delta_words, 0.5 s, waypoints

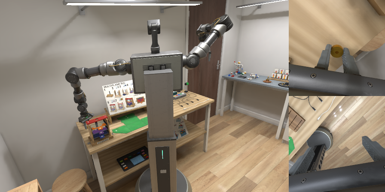R 537 307 1565, 0 100 0, 100 0 0, 110. L -593 784 1287, 0 100 0, -51 0 -86, 26. Base. Camera 840, -3 37 93, 100 8 0

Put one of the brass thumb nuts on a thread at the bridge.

R right 1 tipaway 0 L right 52 up 170 near 109 ccw 13 close 26 B500500500
